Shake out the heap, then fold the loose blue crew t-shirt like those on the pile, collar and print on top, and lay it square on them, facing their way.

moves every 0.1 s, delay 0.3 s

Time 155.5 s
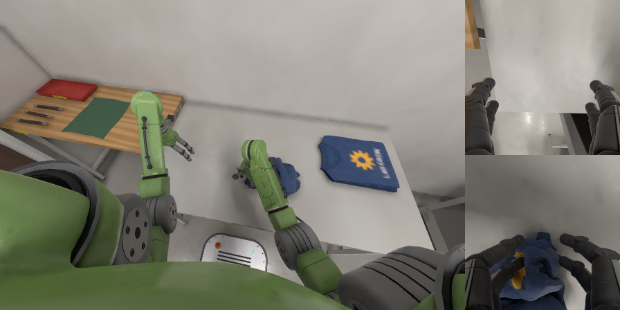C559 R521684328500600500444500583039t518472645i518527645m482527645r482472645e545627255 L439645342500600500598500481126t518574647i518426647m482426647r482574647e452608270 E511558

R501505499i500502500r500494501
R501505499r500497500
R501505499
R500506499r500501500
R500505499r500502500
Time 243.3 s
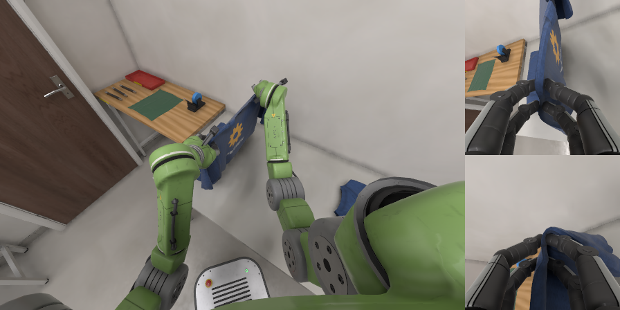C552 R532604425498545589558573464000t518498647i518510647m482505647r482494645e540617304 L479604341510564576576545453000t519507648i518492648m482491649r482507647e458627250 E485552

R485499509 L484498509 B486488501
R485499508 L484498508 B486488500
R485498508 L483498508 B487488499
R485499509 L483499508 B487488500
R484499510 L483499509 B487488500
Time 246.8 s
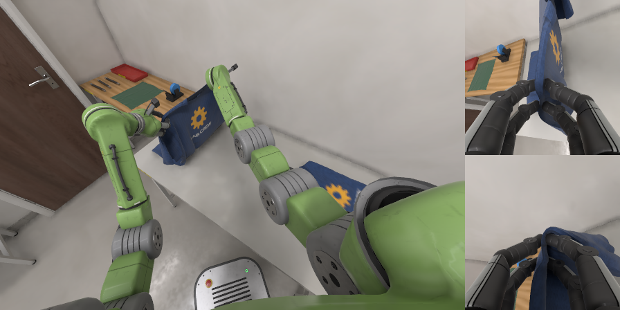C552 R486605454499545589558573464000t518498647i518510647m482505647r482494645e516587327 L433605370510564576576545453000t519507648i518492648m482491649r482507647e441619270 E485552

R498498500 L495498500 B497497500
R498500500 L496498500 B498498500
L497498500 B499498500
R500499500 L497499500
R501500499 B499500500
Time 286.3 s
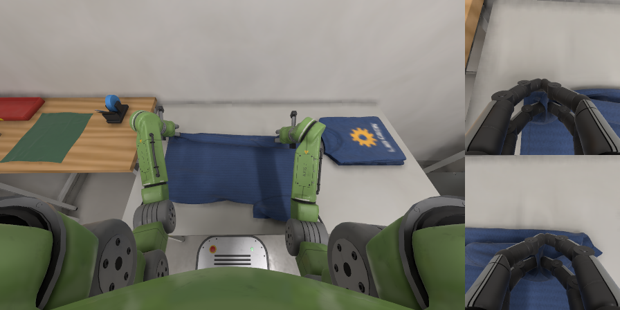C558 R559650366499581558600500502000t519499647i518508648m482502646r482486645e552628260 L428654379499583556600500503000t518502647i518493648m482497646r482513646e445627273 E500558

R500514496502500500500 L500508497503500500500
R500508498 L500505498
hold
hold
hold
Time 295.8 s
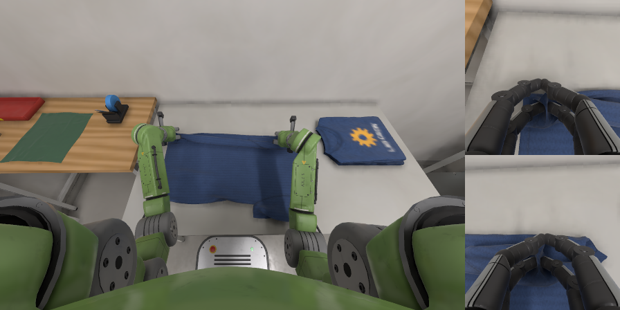C558 R559650370501572569600500499000t519499647i518508648m482502646r482486645e552632255 L428655379499573569600500502000t518502647i518493648m482497646r482513646e447631265 E500558

R500488515508503499500 L500493509508500501500
R500488515509503499500 L500493510509500501500
R500489516509503500500 L501493511510500500500
R500489517509503500500 L500494511510500500500
R500491518509503499500 L500495512510500500500
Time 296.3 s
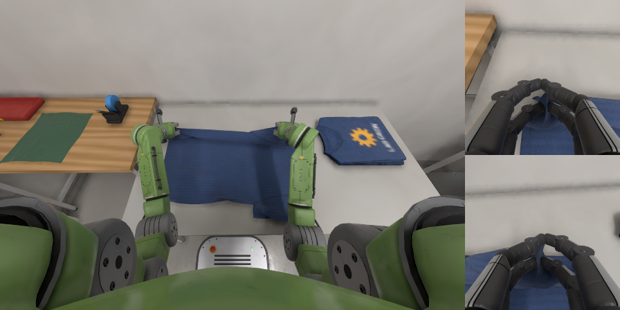C558 R559642378505563577600500494000t519499647i518508648m482502646r482486645e551632258 L428651384498564577600500502000t518502647i518493648m482497646r482513646e447632264 E500558

R500492518509503499500 L500496513509500500500
R500494515508503499500 L501496511507500500500
R500495511506502499500 L501497508506500500500
R500497505504501500500
L500499500
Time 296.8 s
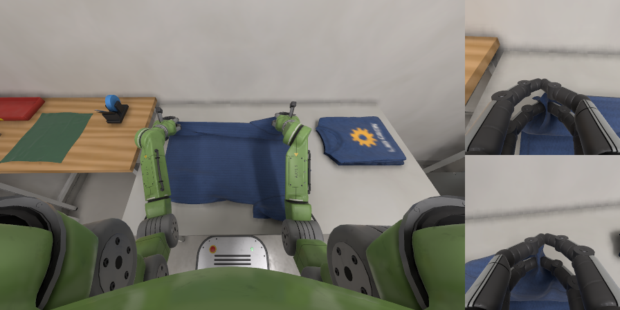C558 R559638388510551586599500489000t519499647i518508648m482502646r482486645e551633262 L428648391499551586600500502000t518502647i518493648m482497645r482513646e447634264 E500558

hold
hold
R501500499
hold
hold
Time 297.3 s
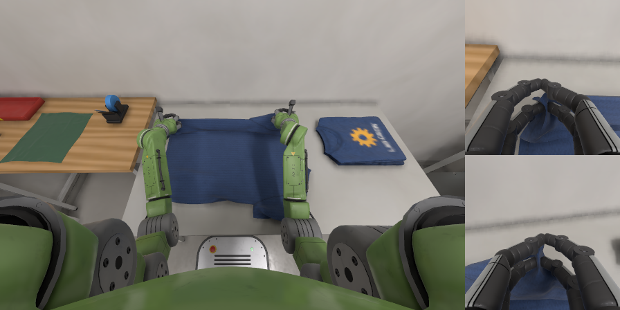C558 R559637390511547588599500487000t519499647i518508648m482502646r482486645e551633262 L428647393499547588600500502000t518502647i518493648m482497645r482513646e447634264 E500558

L500500499
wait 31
R500499498
R500497495 L500497497
R500496490500501500500 L500496493501499501500
R500495485 L501495490
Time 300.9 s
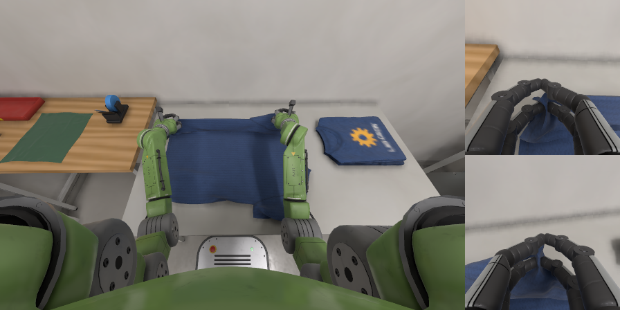C558 R559637390511547588599500487000t519499647i518508648m482502646r482486645e551633262 L428648393499547588600500502000t518502647i518493648m482497645r482513646e447634264 E500558

R500496480500502499500 L501495488502499500500
R500498479 L501497487
R500502479 L500499488
R500506480500501500500 L500502489501500501500
R500509480 L500504490
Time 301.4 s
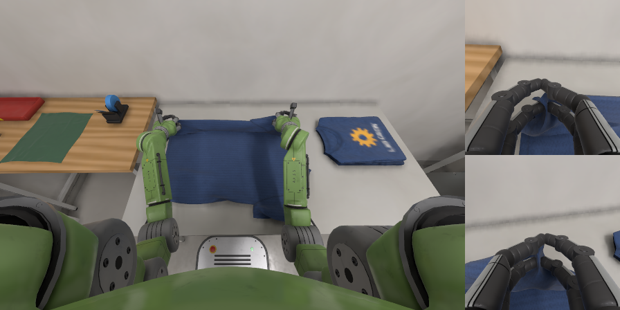C558 R559635382513547587599499485000t519499647i518508648m482502646r482486645e551634255 L428646389497545589600500503000t518502647i518493648m482497645r482513646e448635260 E500558

R500512482500501500500 L500505491501500500500
R500513483500502500500 L500505492
R500514485 L500507493
R500515487 L501508494
R500518489500501500500 L501509495
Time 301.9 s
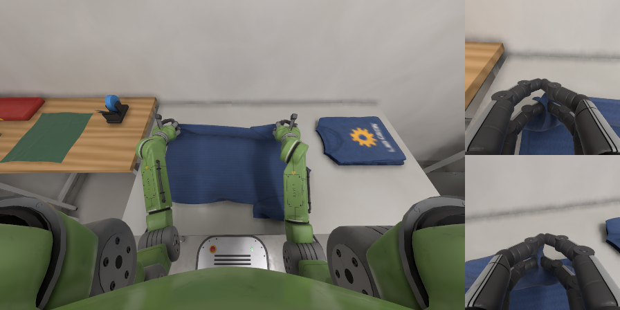C558 R559640373515547587599500484000t519499647i518508648m482502646r482486645e551635247 L428648384497544590600500503000t518502647i518493648m482497645r482513646e449636255 E500558

R500519491 L501509495
R500516493 L500508496
R501512495 L500506497
R501506497
hold
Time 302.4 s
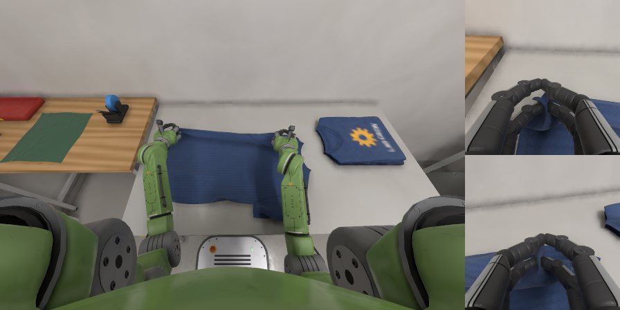C558 R559649368516547587598499482000t519499647i518508648m482502646r482486645e551637238 L429653382497544590600500503000t518502647i518493648m482497645r482513646e450637252 E500558

hold
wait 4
R500500499
hold
hold
R500499499
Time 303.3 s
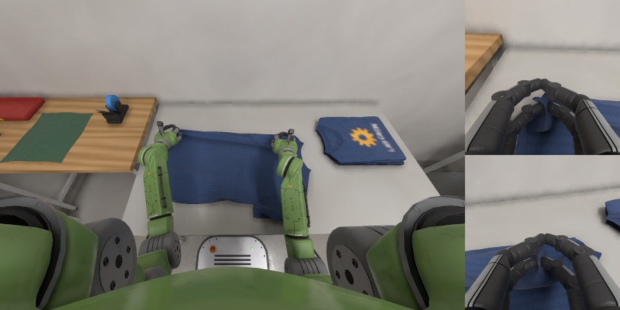C558 R559651367516547587598500482000t519499647i518508648m482502646r482486645e551637237 L429654381497544590600500503000t518502647i518493648m482497645r482513646e450637251 E500558

hold
Rt499529479i500457467m500462469r500540475 Lt500470479i500542467m500537471r500459473
R500499498t500511490i500475483m500480485r500524488 L500500498t500488490i500524483m500519486r500476486
R500499497t500485499i500505496m500511498r500499499 L500500497t500514498i500494496m500489499r500502498
R500499495t500477500i500522499m500526500r500485501 L500499495t500520499i500478499m500474501r500516500
R501500494t500477501m500528500r500481502 L500498494t500523502i500476502m500472502r500520502
R501500493t500484501m500521501r500484502 L500499493t500516502i500482502
R500499492m500508501r500494501 L500500492m500493500r500506500
R500498490t500498500m500501500 L500499490t500503500r500501500
R500497487m500498500r500501500 L500496487r500499500
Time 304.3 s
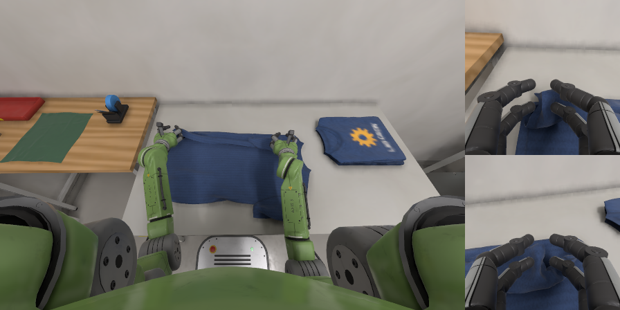C558 R559651365516547587598499482034t519475646i518525646m482527646r482473646e551637235 L429653380497544590600500503034t518525647i518475647m482473646r482527646e450637249 E500558

R501494485 L501494484m500501500e504502487
R501494486 L501494486e503502489
R500496492 L500496492e502501494
R500498497 L500498498e500500498
Le500500500
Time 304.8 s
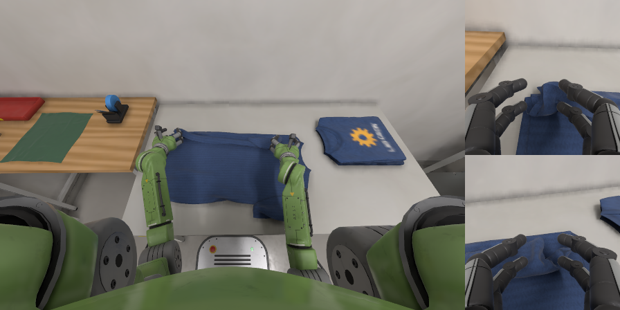C558 R559649359516547587598500482042t519471646i518529646m482530646r482470647e551636229 L429652373497544590600500503043t518530647i518471647m482470646r482530647e452638244 E500558

hold
hold
hold
R500498500498502503500 L500497499498502502500
R500496502496505506500 L500495500496505505500
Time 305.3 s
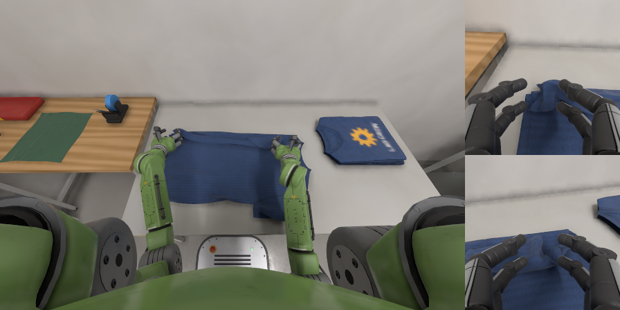C558 R559649358516547587598499482042t519471646i518529646m482529646r482470647e551635228 L429651373497544590600500503043t518530647i518471647m482470646r482530647e452637244 E500558

R499493503493507509500 L500492501492507508500
R499492504491509511500 L500491501489509510500
R499492505491510512500 L500490502489510510500
R499492505491510512500 L500491502488510510500
R499492504490509513500 L500491503488510511500
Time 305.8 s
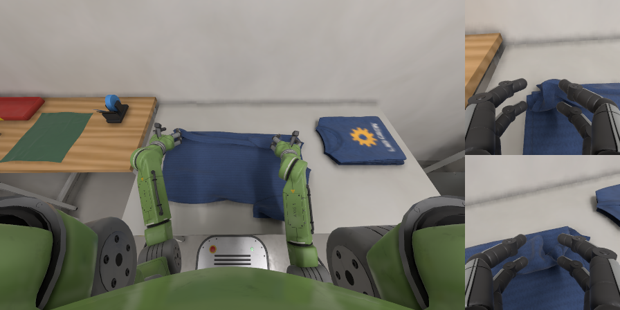C558 R559647359518556581596509472042t519471646i518529646m482529646r482470647e551635235 L429649373500553585599511493043t518530647i518471647m482470646r482530647e450636249 E500558

R500492504490509513500 L500491503488510511500
R500493505490510513500 L501492503488510511500
R500494505491510512500 L501492503488510510500
R500494505491510512500 L501493503488510510500
R500495505490510512500 L501494503489510511500
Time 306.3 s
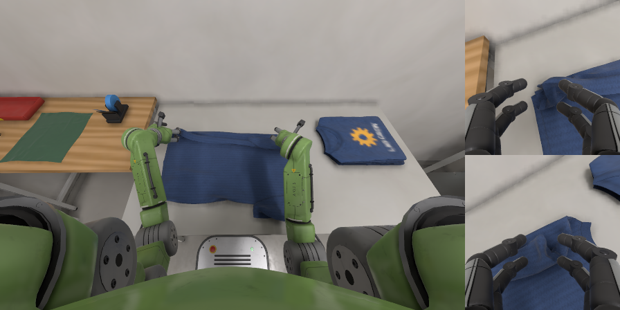C558 R559644362516573566585524453042t519471646i518529646m482529646r482470647e551632251 L429645374502570571592526471043t518530647i518471647m482470646r482530647e447631261 E500558

R500496505490509513500 L501495504489510511500
R500498505491509512500 L501497504488510510500
R500498505491511509500 L501497504489512508500
R500498506491512506500 L501498504490514505500
R499498506492512505500 L500498505491515504500
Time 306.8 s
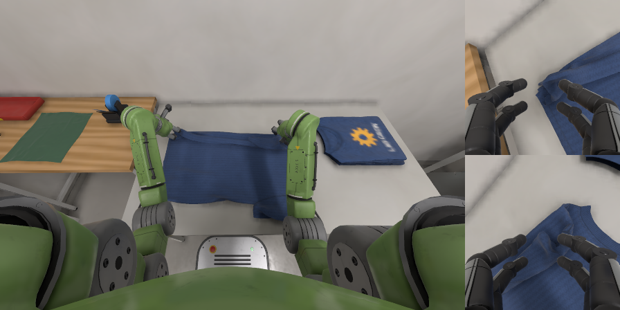C558 R558642364509586551569532435042t519471646i518529646m482529646r482470647e551626265 L429643376499584555579534449043t518530647i518471647m482470646r482530647e445625274 E500558

R499499506492512505500 L500498505490515504500
R500499506491512505500 L501499506490515504500
R500499506491512505500 L501499506491515504500e496486525
R501500506492513504500 L502499507491515504500e496486524
R500500506492512504500 L502499507490516504500e497484526
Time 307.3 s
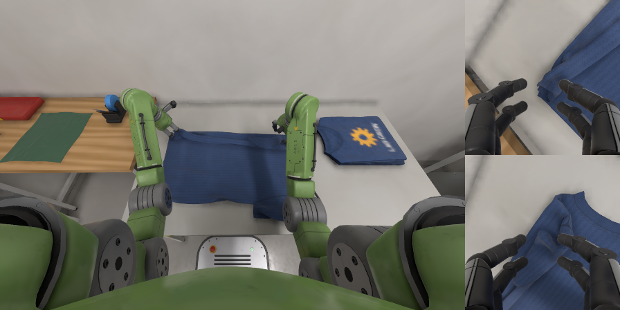C558 R558642367509594534549526417042t519471646i518529646m482529646r482470647e551619277 L430643378504592538559529425043t518530647i518471647m482470646r482530647e443617285 E500558

R500500506492512505500 L502499507490516504500
R501500506492512505500 L501500507491515505500
R501501506491512505500 L502500508491515505500
R501502506491512504500 L503499509491515504500
R500502506492512504500 L503499509491515504500
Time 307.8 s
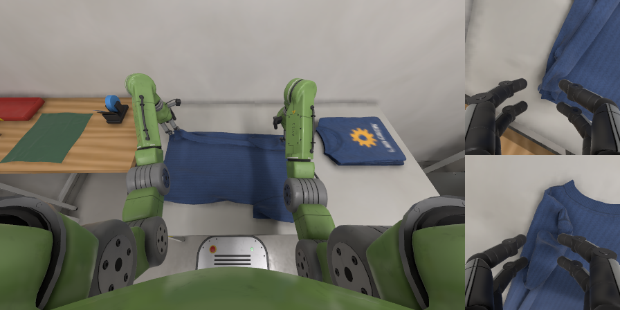C558 R558644370507598518527515405042t519471646i518529646m482529646r482470647e552612288 L430645382505598520533517407043t518530647i518471647m482470646r482530647e441609298 E500558

R501502506493512504500 L502500508491514504500
R501501505494510504500 L502500506493512504500
R500501503495507503500 L502500504495509503500
R500500501
R500499499500501501500 L500499499
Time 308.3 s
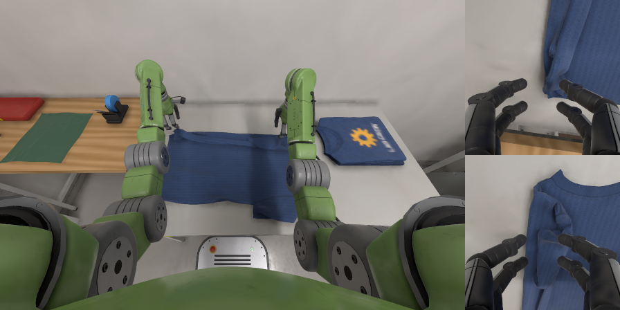C559 R558645373501600502505502400042t519471646i518529646m482529646r482470647e554605298 L431645386501600503507503400043t518530647i518471647m482470646r482530647e442599309 E500558

L500499498500500500500
hold
hold
R500503500t500501500i500499500m500498500r500502500 L500502499t500496499i500503500m500502500r500497500
R500506500t500505499i500493499m500493499r500508498 L499505498t500495499i500505499m500505499r500495499
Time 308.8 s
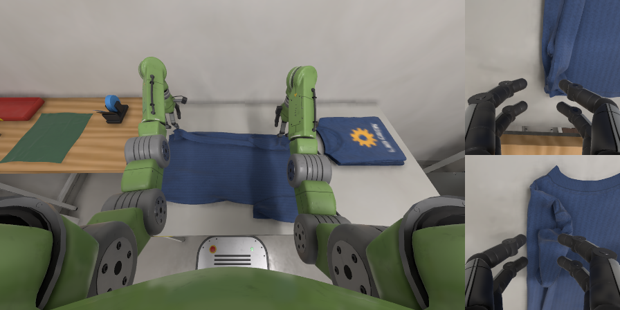C559 R558645374500600500502500400042t519471646i518529646m482529646r482470647e554604300 L431645387500600500503500400043t518530647i518471647m482470646r482530647e442597311 E500558

R499510499t500501500i500499500m500499500r500502500 L499508496t500486496i500520494m500519495r500480494
R499513499 L499511496t500499500i500501500m500501500r500499500
R498515498 L499512496m500497502
R499514499 L499513496t500506502
R498514499 L499513496500501500500m500497501
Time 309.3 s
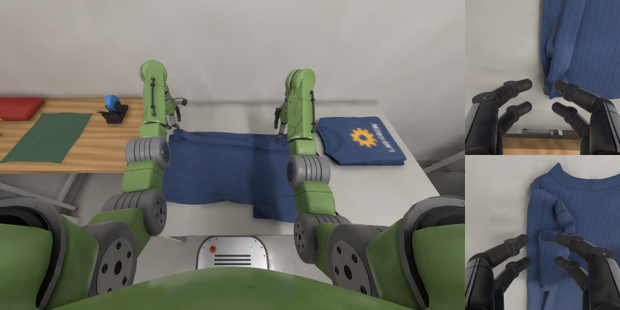C559 R558650374499600500502500400038t519473646i518526646m482527646r482473646e554606299 L431649386500600500503500400022t518520645i518483644m482481644r482518644e442600310 E500558

R499514499 L499513496
R499514499 L498512496
R499514499500500499500 L499512496
R499511499 L499509496
R499508499 L499507497
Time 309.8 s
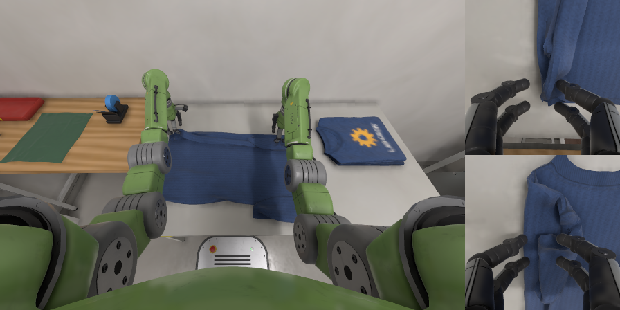C559 R557658374500600500502500400039t519472646i518528646m482528646r482473647e553611299 L430656385500600500502500400036t518526647i518474646m482474647r482526646e442604309 E500558

hold
R500501499
hold
L501499498
hold
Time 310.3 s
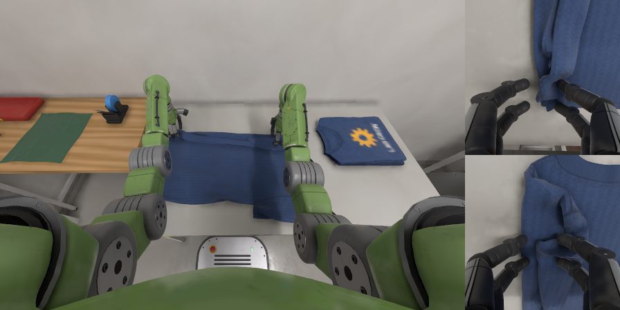C559 R556661374500600499502499400039t519472646i518528646m482528646r482473647e553613298 L430659384500600500502500400036t518526647i518474646m482474647r482526646e442606308 E500558

Rt500502500i500498500m500498500r500503500 Lt500497500i500502500m500503500r500498500
Rt500504500i500496500m500496500r500505500 Lt500495500i500504500m500505500r500496500
Rt500504500i500496500r500505500 Lt500495500i500504500m500505500r500496500
Rt500504500i500496500m500496500r500505500 L500499499t500495500i500504500m500505500r500496500
Rt500504500i500496500m500496500r500505500 Lt500495500i500504500m500505500r500496500
Rt500504500i500496500m500496500r500505500 Lt500495500i500504500m500505500r500496500
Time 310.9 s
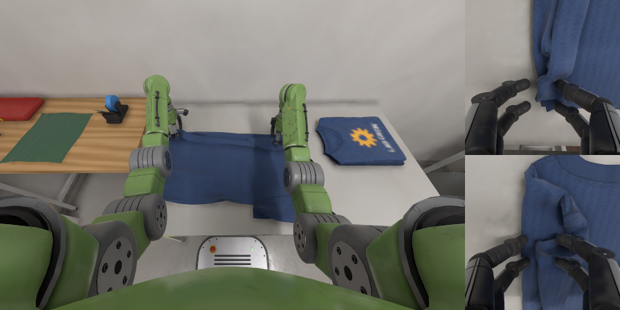C559 R556662374500600499502499400034t519475646i518525646m482525646r482476647e553613298 L430659384500600500502500400030t518522646i518477646m482477647r482524646e442606308 E500558

Rt500504500i500496500m500496500r500505500 Lt500495500i500504500m500505500r500496500
Rt500504500i500496500m500496500r500505499 Lt500495500i500504500m500505500r500496500
Rt500504500i500496500m500496500r500505499 Lt500495500i500504500m500505500r500496500
Rt500504500i500496500m500496500r500505500 Lt500495500i500504500m500505500r500496500
Rt500504500i500496500m500496500 Lt500495500i500504500m500505500r500496500
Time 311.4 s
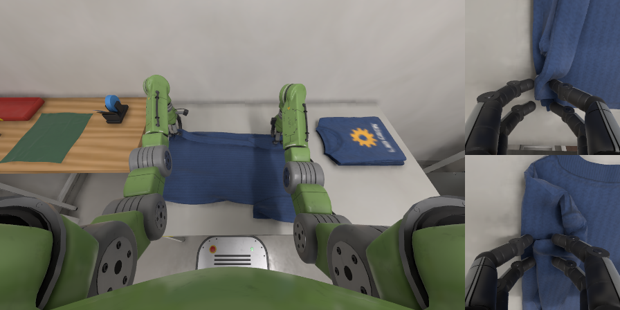C559 R556662374500600499502499400022t519481646i518519646m482520646r482483647e553613298 L430659384500600500502500400016t518514647i518482646m482484647r482518646e442606308 E500558

Rt500504500i500496500m500496500r500504500 Lt500495500i500504500m500505500r500496500
Rt500504500i500496500m500496500r500505500 Lt500495500i500504500m500505500r500496500
Rt500504500i500496500m500496500r500505500 Lt500495500i500505500m500506500r500496500
Rt500504500i500496500m500496500r500505500 Lt500495500i500505500m500506500r500496500
Rt500504500i500496500m500496500r500505500 Lt500495499i500506499m500506499r500495500
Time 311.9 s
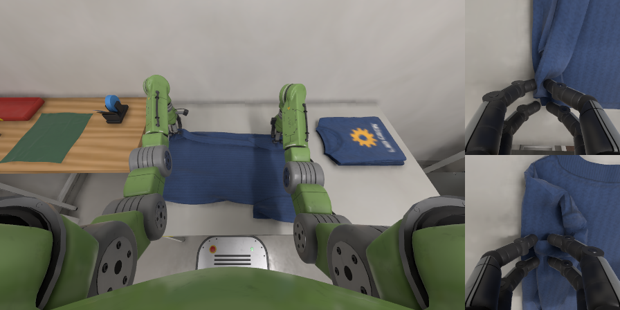C559 R556662374500600499502499400010t519488646i518514646m482514646r482489646e553613298 L430659384500600500502500400003t519507647i518488646m482491647r482512646e442606308 E500558

Rt500504500i500496500m500495500r500505500 Lt500495499i500507499m500505499r500495500
Rt500504500i500495500m500495500r500505500 Lt500497499i500503499r500494500
Rt500505500i500495500m500495500r500505500 Lr500493499
Rt500505500i500494500m500494500 Lr500492498
Rt500506499i500493499m500493499 Lt500490495i500513495m500512494r500488494
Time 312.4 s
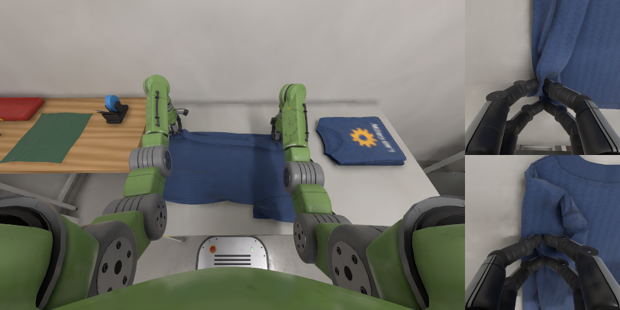C559 R556662374500600499502499400000t519493647i518509647m482510647r482495647e553613298 L430659384500600500502500400001t518505648i518489648m482496648r482509648e442606308 E500558

Ri500493499m500492499 Lt500478488i500530484m500529482r500472483
Rt500513493i500480490m500480490r500520489 Lt500469479i500543470m500542467r500459469
Rt500525485i500464476m500465477r500536476 Lt500466476i500546466m500544463r500457465
Rt500533476i500454462m500455462r500546461
Rm500456463
Lr500458466
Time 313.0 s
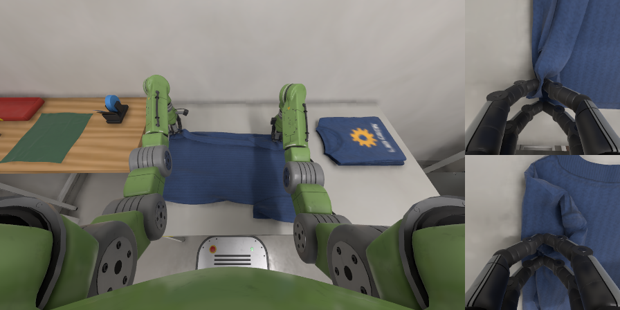C559 R556661374500600499502499400000t519496647i518507649m482506648r482496648e553613298 L430659384500600500502500400000t519504648i518490647m482497647r482506647e442606308 E500558

Rt499531478r500545462 Li500544468
hold
hold
Rt500531478
hold
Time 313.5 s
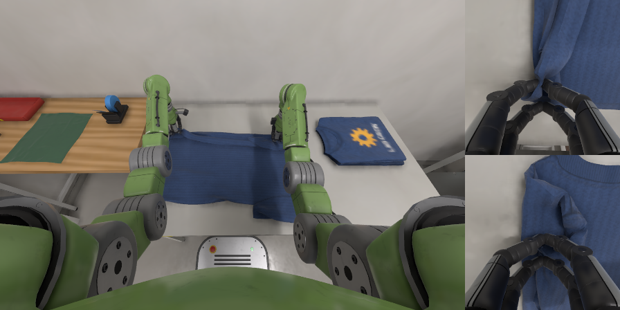C559 R556662374500600499502499400000t519498646i518507648m482505647r482496648e553613298 L430659384499600500503500400000t519504648i518490647m482497647r482506647e442606308 E500558

hold
hold
hold
hold
hold
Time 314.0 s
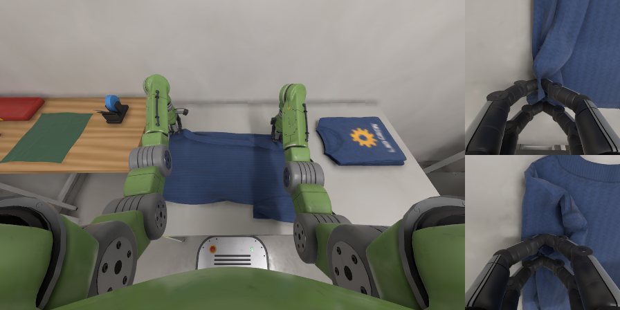C559 R557662374500600499502499400000t519498646i518507648m482505647r482496648e553613298 L430660384500600500502500400000t519503647i518490647m482497647r482506647e442606308 E500558

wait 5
R500499498t500527481i500459468m500461469r500540467
R499498498t500507493i500481486m500483487r500518486
R499497498t500483499i500510497m500511498r500488497
R499496498t500477500i500521499m500522499r500476499
R499496497t500479502m500521502
R499496498
R500496498
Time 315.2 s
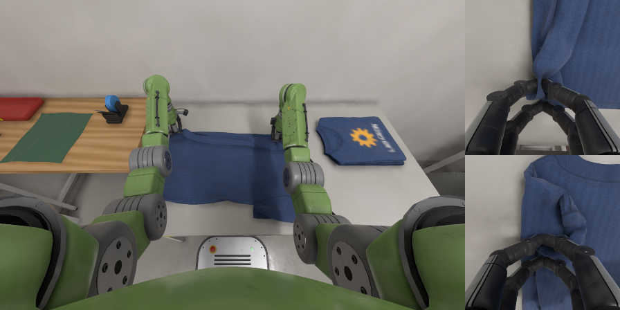C559 R556661374500600500502500400000t519493645i518506645m482507645r482495645e553613298 L430659384500600500502500400000t519503647i518490647m482497647r482506647e442606308 E500558

R500497498m500502500
Ri500501500
hold
hold
R500501499
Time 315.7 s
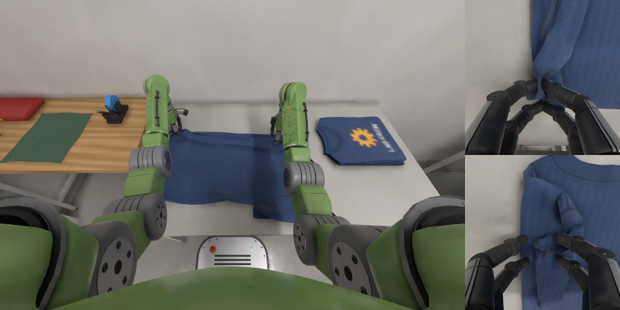C559 R556659373500600500502500400039t519473647i518527647m482528647r482472646e553612298 L430659384500600500502500400000t519503647i518490647m482497647r482506647e442606308 E500558

R500503499
R500504499
R500504499
R500503498
R500503498
R500504499
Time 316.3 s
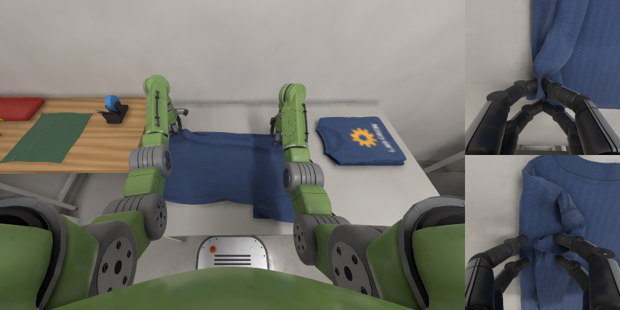C559 R556661374500600499502499400039t519472647i518527647m482528647r482472646e553613298 L430659384500600500502500400000t519503647i518490647m482497647r482506647e442606308 E500558

R500504499
hold
hold
R500500499
L501498498
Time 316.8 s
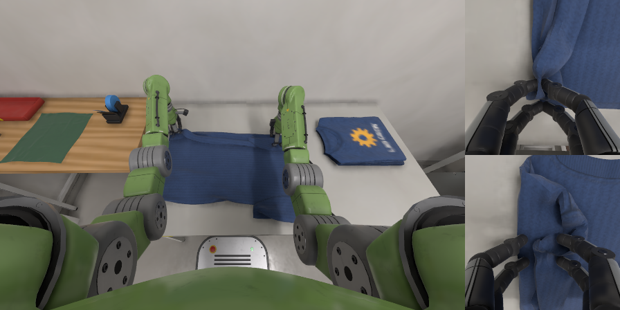C559 R556663373500600499502499400039t519472647i518527647m482528647r482472646e553614297 L430659384500600500502500400000t519503647i518490647m482497647r482506647e442606308 E500558

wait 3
Rt500504500i500496500m500496500r500503500
Rt500505500i500495500m500495500r500504500
Rt500505500i500495500m500495500r500504500
Rt500505500i500495500m500495500r500504500 L500499499
Rt500505500i500495500m500495500r500504500
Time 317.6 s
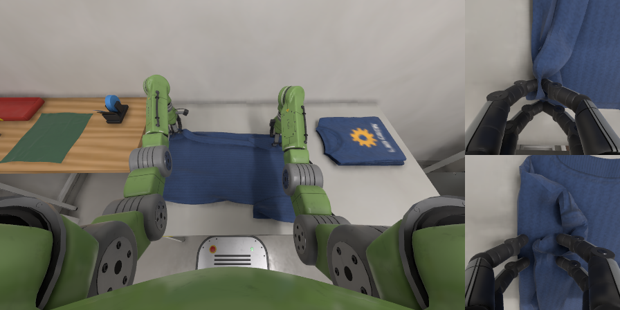C559 R556663373500600499502499400033t519476647i518525647m482525647r482474646e553614298 L430659384500600500502500400000t519503647i518490647m482497647r482506647e442606308 E500558

Rt500505500i500495500m500495500r500504500
Rt500505500i500495500m500495500r500504500
Rt500505500i500495500m500495500r500504500
Rt500505500i500495500m500494500r500504501
Rt500505500i500495500m500494500r500504501
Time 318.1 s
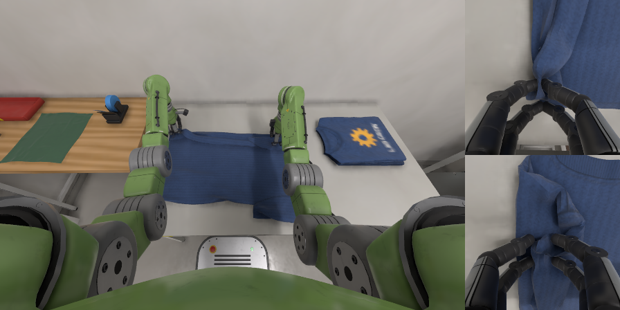C559 R556663373500600499502499400019t519483647i518518647m482519647r482480646e553614298 L430659384500600500502500400000t519503647i518490647m482497647r482506647e442606308 E500558

Rt500505500i500495500m500494500r500505500
Rt500505500i500494500m500494500r500506500
Rt500506500i500494500m500493500r500506500
Rt500506500i500494500m500493500r500506500
Rt500506499i500493499m500493499r500506499
